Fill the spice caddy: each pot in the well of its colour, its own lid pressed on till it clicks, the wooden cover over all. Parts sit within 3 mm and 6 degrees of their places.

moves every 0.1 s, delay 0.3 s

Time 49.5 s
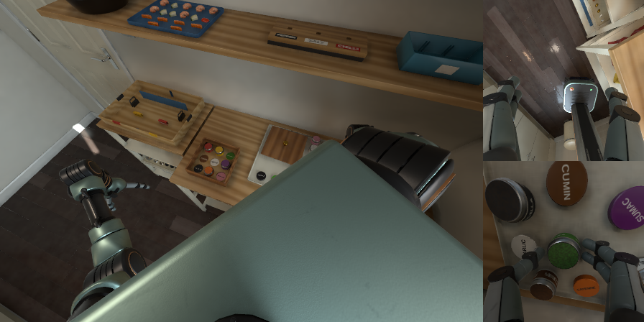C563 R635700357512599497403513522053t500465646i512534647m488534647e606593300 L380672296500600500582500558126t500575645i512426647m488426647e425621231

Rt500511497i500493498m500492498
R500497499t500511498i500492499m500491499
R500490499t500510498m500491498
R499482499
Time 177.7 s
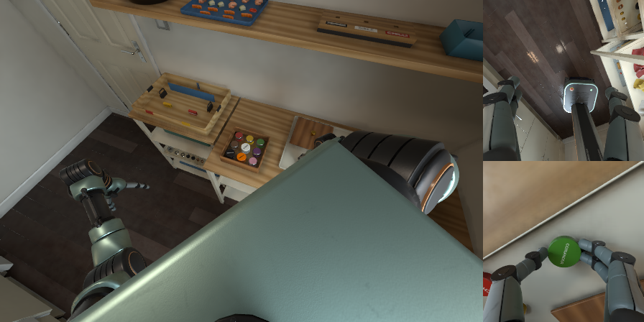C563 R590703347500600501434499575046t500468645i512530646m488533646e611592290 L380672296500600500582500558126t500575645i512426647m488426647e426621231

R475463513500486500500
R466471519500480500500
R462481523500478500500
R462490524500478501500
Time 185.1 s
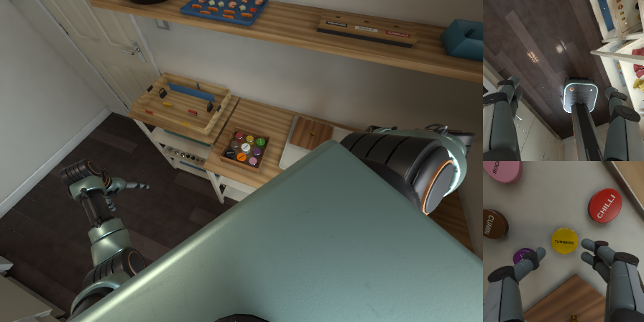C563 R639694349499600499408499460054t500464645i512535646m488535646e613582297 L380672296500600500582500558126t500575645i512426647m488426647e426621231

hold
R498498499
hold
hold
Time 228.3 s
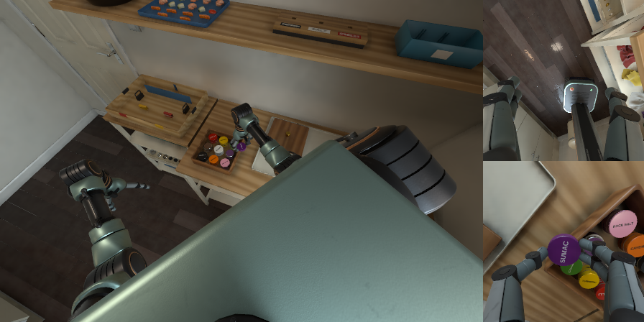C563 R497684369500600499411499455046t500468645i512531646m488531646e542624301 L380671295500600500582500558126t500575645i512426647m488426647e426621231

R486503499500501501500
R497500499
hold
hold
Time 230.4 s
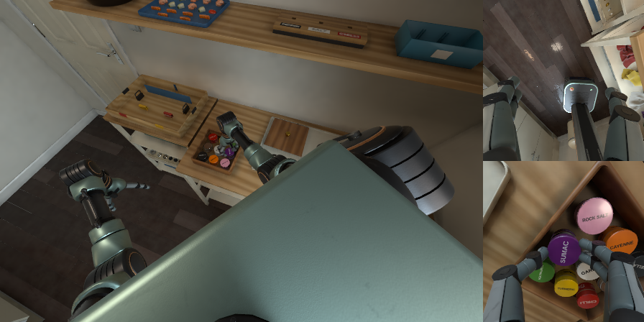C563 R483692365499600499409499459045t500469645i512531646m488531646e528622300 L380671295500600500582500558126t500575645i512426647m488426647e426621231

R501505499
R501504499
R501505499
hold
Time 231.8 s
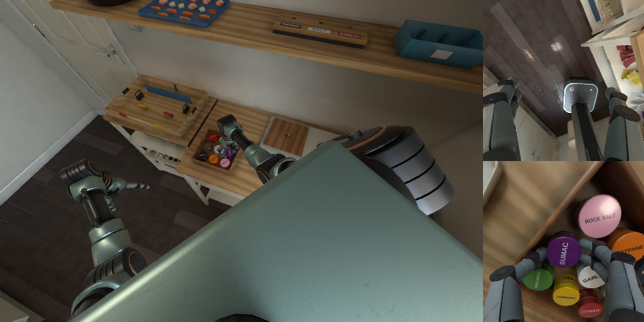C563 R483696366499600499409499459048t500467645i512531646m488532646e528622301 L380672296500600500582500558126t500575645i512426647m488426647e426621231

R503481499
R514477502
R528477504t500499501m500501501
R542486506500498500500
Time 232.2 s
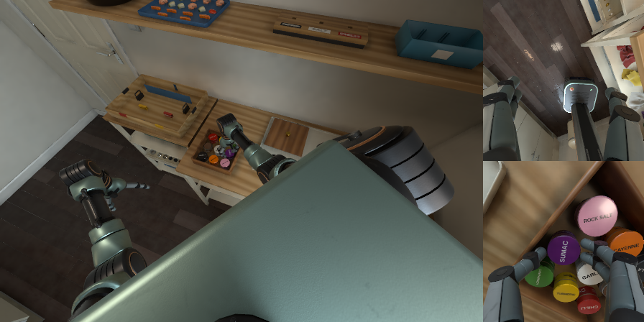C563 R483693365499600499409499459052t500465645i512534646m488534646e528622300 L380671295500600500582500558126t500575645i512426647m488426647e427621231

R551495507500496500500
R557499507500496500500
R557499505500496500500
R555499503500495500500
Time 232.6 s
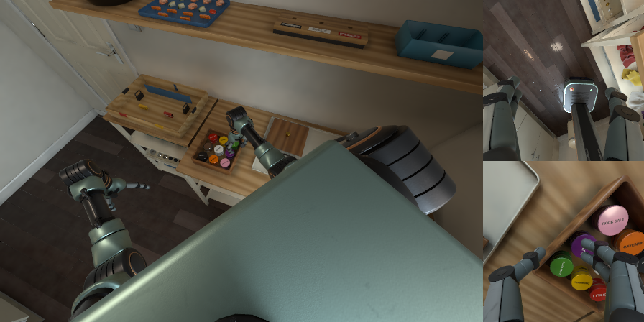C563 R497686368499600500410499457054t500463646i512535646m488535647e538624300 L380672295500600500582500558126t500575645i512426647m488426647e427621231

R556499502500495500500
R555499501500496500500
R555499500500496500500
R555498499500496500500
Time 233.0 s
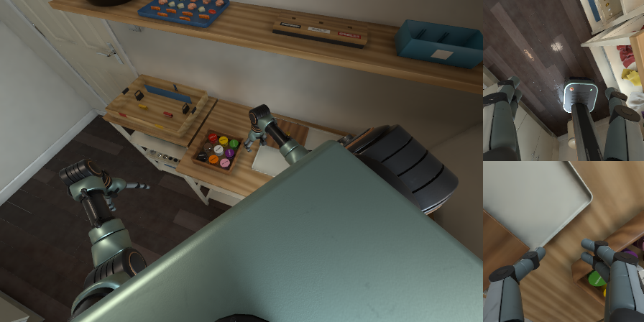C563 R521686370499600500413499450054t500463646i512535646m488535647e559622301 L380671295500600500582500558126t500575645i512426647m488426647e426621231

R555498498500496500500
R556499496500495499500
R555499494500495500500
R555498493500496500500
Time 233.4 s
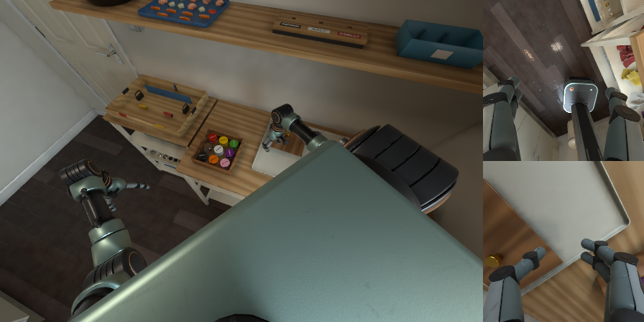C563 R545686370499600500416499445054t500463646i512535646m488535647e581615301 L380671295500600500582500558126t500575645i512426647m488426647e426621231

R555498492500496500500
R554499490500496500500
R554498489500496500500
R555498488500495500500
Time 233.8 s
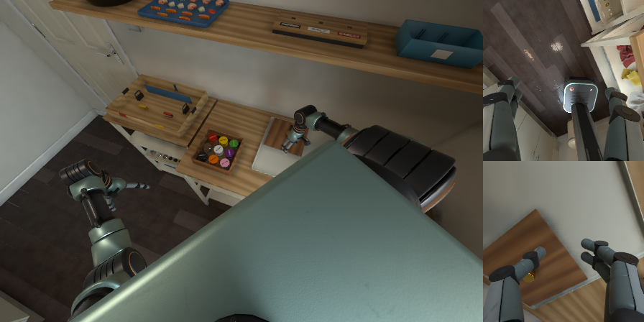C563 R569686368499600500420499440054t500463646i512535646m488535647e599600301 L380671296500600500582500558126t500575645i512426647m488426647e426621231

R553498487500495500500
R554498485500496500500
R553498484500496500500
R553498482500496500500
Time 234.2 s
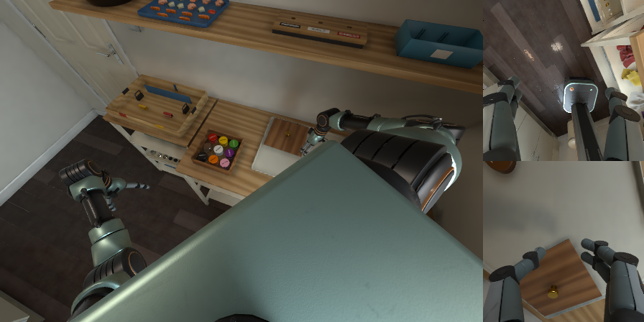C563 R593686364499600500425499434054t500463646i512535646m488535647e611582303 L380671296500600500582500558126t500575645i512426647m488426647e426621231

R551499482500496500500
R551503482500496499500
R548509481500496500500
R533517485500496500500
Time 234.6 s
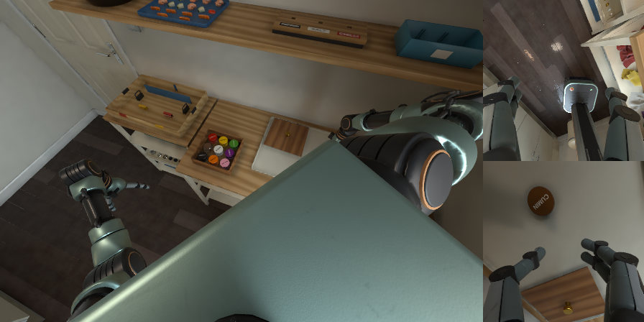C563 R616686358499600500429499430054t500463646i512535646m488535647e614566307 L380671296500600500582500558126t500575645i512426647m488426647e426621231

R517521490500497500500
R505515495
hold
R499499500
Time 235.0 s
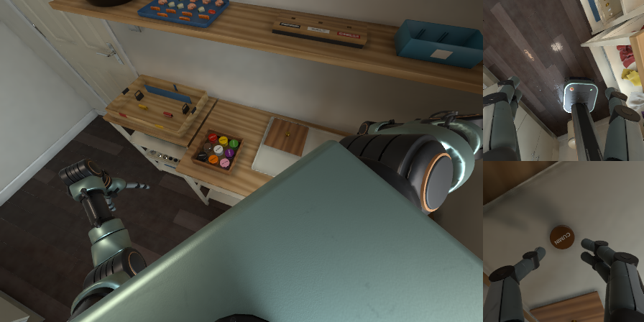C563 R633692352499600500433499426054t500463646i512535646m488535647e615574300 L380671296500600500582500558126t500575645i512426647m488426647e425621231

hold
hold
hold
hold
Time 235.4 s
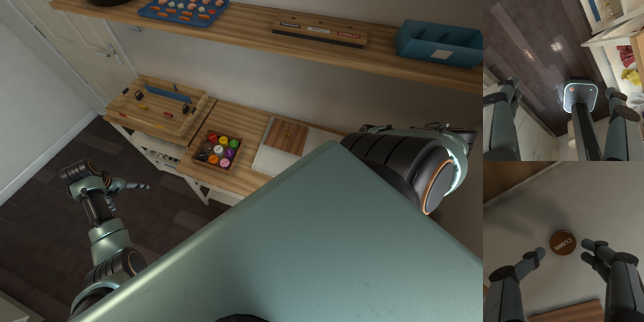C563 R634694351499600499433499425054t500463646i512535646m488535647e614581297 L380672296500600500582500558126t500575645i512426647m488426647e426621231

R499498498
hold
R499498498
hold
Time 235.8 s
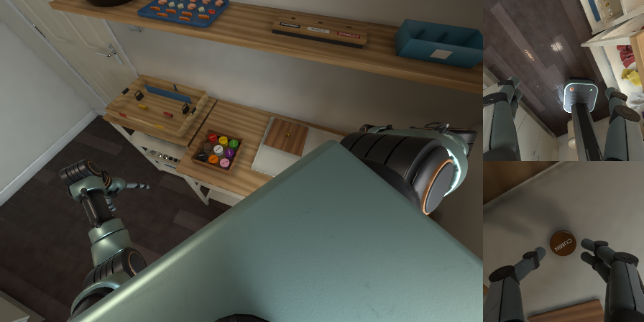C563 R634694351499600500433499425054t500463646i512535646m488535647e613581297 L380671296500600500582500558126t500575645i512426647m488426647e425621231

hold
R500506500t500497500i500504501m500504500
R499514500
R498517499i500503500
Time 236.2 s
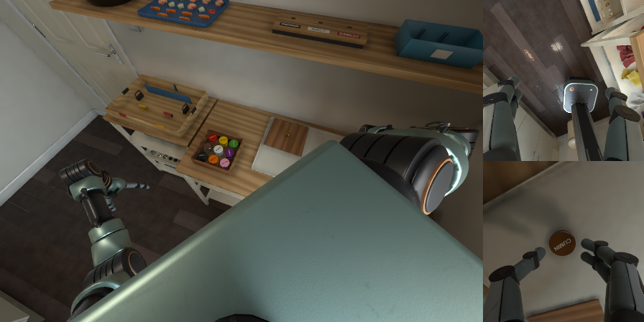C563 R634694351500600500433499425054t500463646i512535646m488535647e614580297 L380671296500600500582500558126t500575645i512426647m488426647e425621231

R499515499
R499511498
R499506498
R500502498
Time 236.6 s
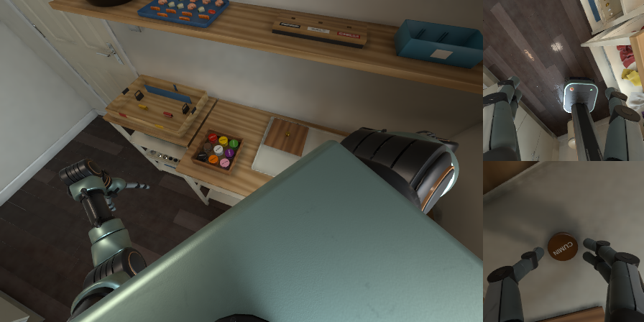C563 R634700351499600499433499425060t500461646i512538647m488538647e610588297 L380671296500600500582500558126t500575645i512426647m488426647e425621231

hold
hold
R500500499t500504500i500496500m500496500
R500501500t500512500i500488500m500488500
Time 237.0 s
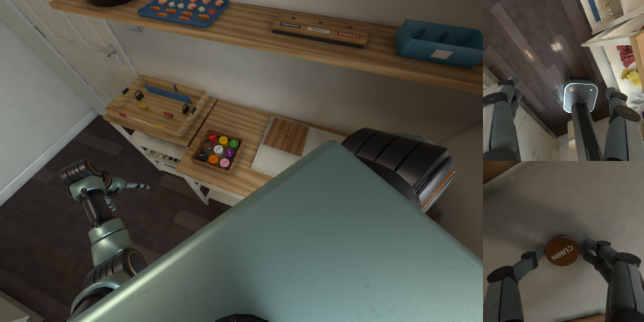C563 R634703351499600500433499425061t500461646i512538647m488539647e607593297 L380671296500600500582500558126t500575645i512426647m488426647e426621231

Rt500512500i500488500
Rt500504500i500498500m500497500
Rt500504499i500499500m500499500
Rt500507498i500497499m500497499
Ri500496499
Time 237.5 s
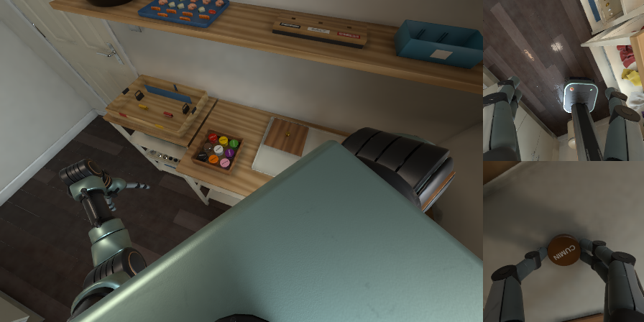C563 R634703352500600500433500425047t500467646i512531647m488532647e607593298 L380672296500600500582500558126t500575645i512426647m488426647e426621231

R500500498t500508498i500494499m500494499
R500493498
R497484499500499500500
R483478502500498500500
R466477503500496500500
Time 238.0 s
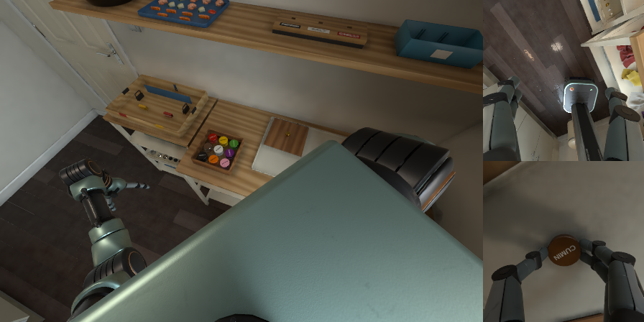C563 R634703352499600500433499425046t500468645i512531646m488532646e607593298 L380671296500600500582500558126t500575645i512426647m488426647e426621231

R452482503500493500500
R445489504500490500500
R445494505500489501500
R446496505500489501500
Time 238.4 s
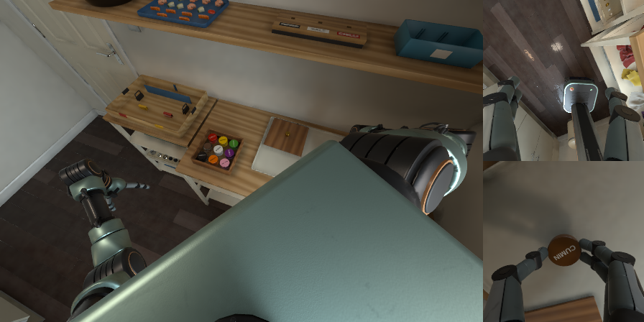C563 R624695353500600500437500422046t500468645i512531646m488532646e613581298 L380671296500600500582500558126t500575645i512426647m488426647e425621231

R446496505500489500500
R445496504500489500500
R446495504500489501500
R445494505500488501500
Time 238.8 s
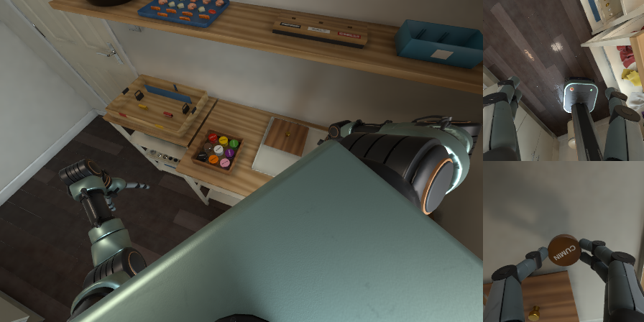C563 R600693355500600499451500413046t500468645i512531646m488532646e614578299 L380671296500600500582500558126t500575645i512426647m488426647e426621231

R445494505500488500500
R446494505500489500500
R446493505500489500500
R445493505500489500500
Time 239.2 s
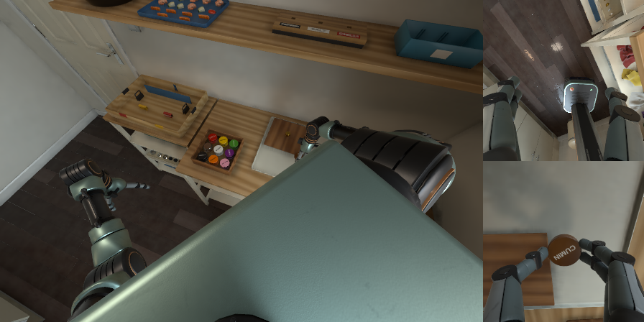C563 R576691358500600499466499406046t500468645i512531646m488532646e609590298 L380671296500600500582500558126t500575645i512426647m488426647e426621231

R445493505500489500500
R446492504500489500500
R454492503500490500500
R467494502500493500500
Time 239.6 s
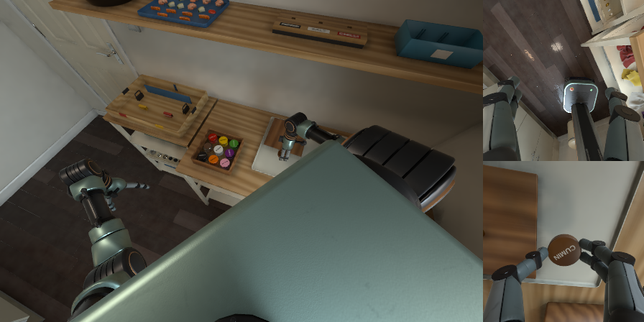C563 R553689361500600499482499402046t500468645i512531646m488532646e596606296 L380671296500600500582500558126t500575645i512426647m488426647e426621231

R481496501500496500500
hold
hold
hold
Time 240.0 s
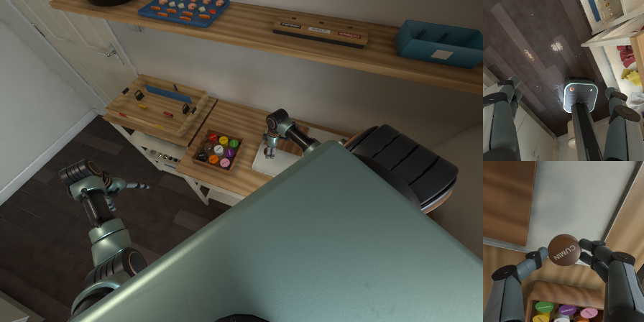C563 R536686363500600499495499400046t500468645i512531646m488532646e580617296 L380672296500600500582500558126t500575645i512426647m488426647e426621231

hold
hold
R499499499
hold
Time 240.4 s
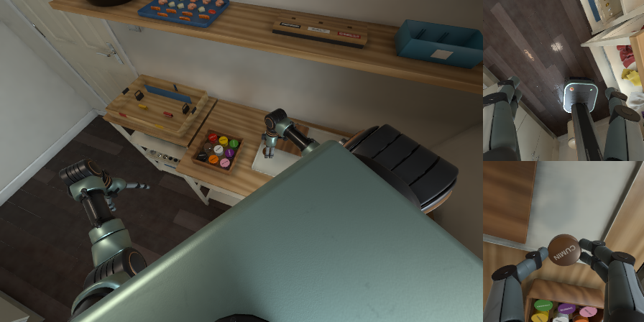C563 R535686363500600499496499400046t500468645i512531646m488532646e578618297 L380671295500600500582500558126t500575645i512426647m488426647e426621231

R500500499
hold
hold
hold
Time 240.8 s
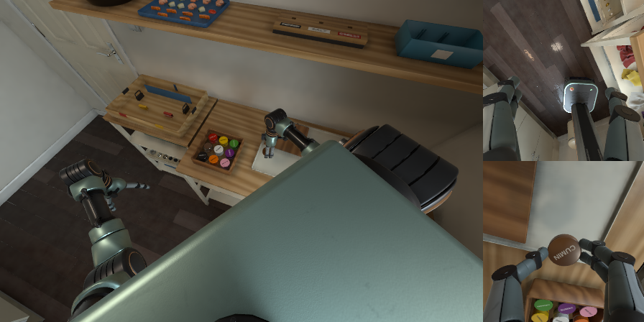C563 R535686363500600499496499400046t500468645i512531646m488532646e578618297 L380671296500600500582500558126t500575645i512426647m488426647e426621231

B503500504
B511502516
B522505534
B532507550
B538509558
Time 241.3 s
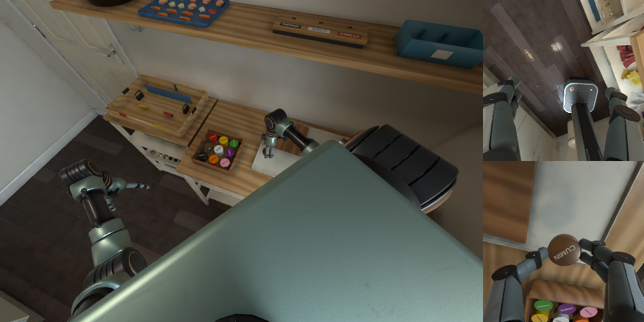C563 R535686363500600499496499400046t500468645i512531646m488532646e577618297 L380671296500600500582500558126t500575645i512426647m488426647e426621231

B538509558
B533508550
B523505535
B511502519
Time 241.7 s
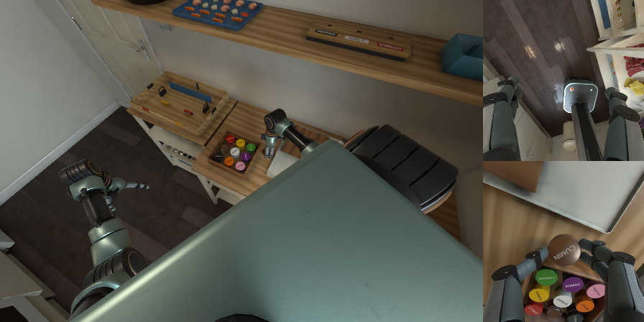C563 R534686363500600499496499400046t500468645i512531646m488532646e576619297 L379671296500600500582500558126t500575645i512426647m488426647e424621231

hold
hold
hold
hold
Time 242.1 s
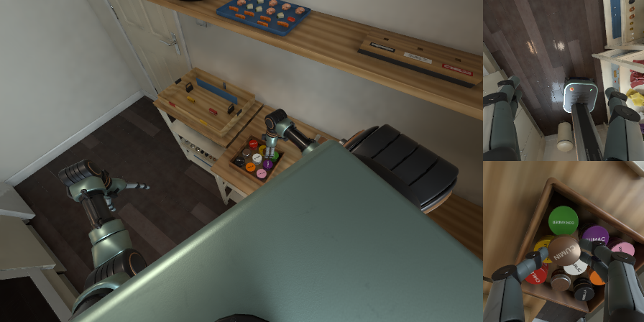C563 R537686361501600498496498400046t500468645i512531646m488532646e581618294 L382672294500600500582500558126t500575645i512426647m488426647e429621228

hold
hold
hold
hold
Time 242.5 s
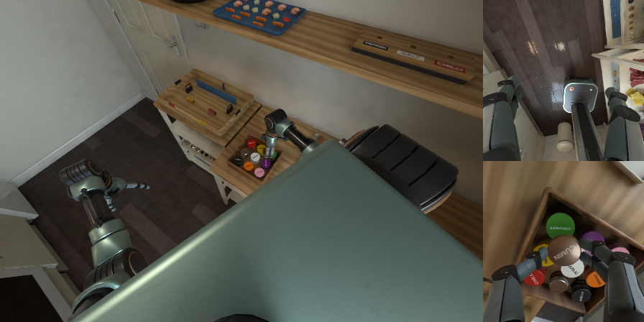C563 R534686363500600499496499400046t500468645i512531646m488532646e576618298 L380671296500600500582500558126t500575645i512426647m488426647e425621232

hold
R491496500500498500500
R479494502500496500500
R465496504500494500500
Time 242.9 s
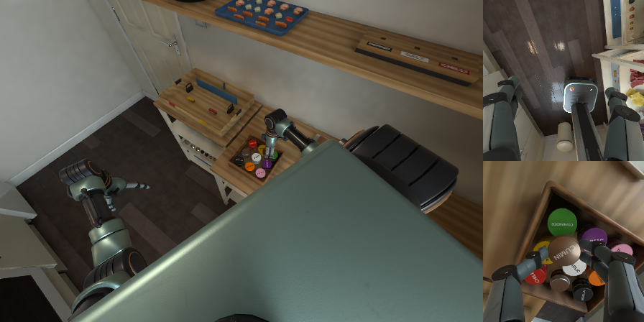C563 R535686363500600499496499400046t500468645i512531646m488532646e578618296 L380672295500600500582500558126t500575645i512426647m488426647e427621230

R454498504500491500500
R450499504501490500500
R451500504501491500500
R460501503501492500500
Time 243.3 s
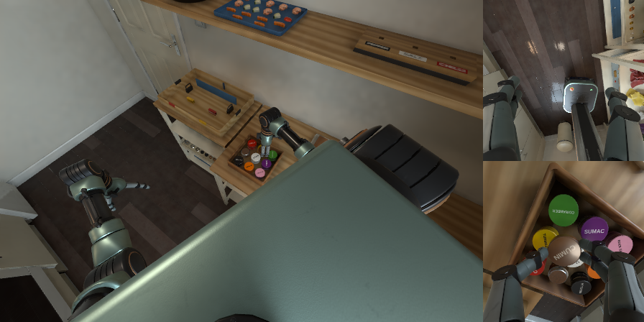C563 R527685364500600499501499400046t500468645i512531646m488532646e569621297 L380671296500600500582500558126t500575645i512426647m488426647e426621231

R471502502500494500500
R486501501500497500500
hold
hold
